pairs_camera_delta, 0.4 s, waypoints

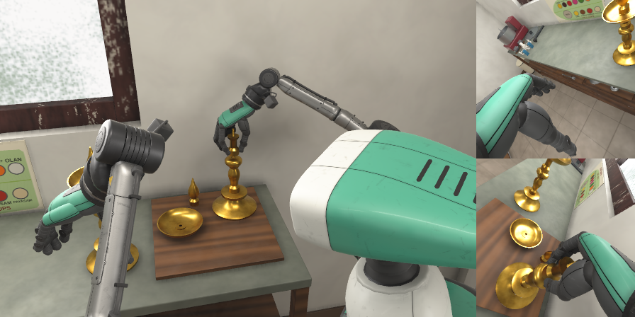R -15 -27 1194, 1 87 50, -99 9 -13, 22, tips 15 25 124, 24 61 125, 6 63 125, -10 43 56, -22 42 51. L -217 132 639, 1 87 49, 94 17 -31, 96, tips 15 12 123, 21 -106 124, 4 -106 125, -13 -107 122, -28 -104 102. Base. Camera 1568, -1 -87 -50

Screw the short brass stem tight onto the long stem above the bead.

R: position x=+0 y=+8 z=+4 rotation rx=-0.2 ry=+0.8 rz=+0.3 grip=-15 thumb thumb_x=+2 thumb_y=+22 thumb_z=-6 index index_x=-2 index_y=-11 index_z=-4 middle middle_x=+0 middle_y=-11 middle_z=-5 ring ring_x=+0 ring_y=+0 ring_z=+0 little little_x=+0 little_y=+0 little_z=+0 | L: position x=+1 y=-1 z=+0 rotation rx=+0.2 ry=+0.0 rz=+0.0 | base forward=+0 left=+0 turn_left=+0.0
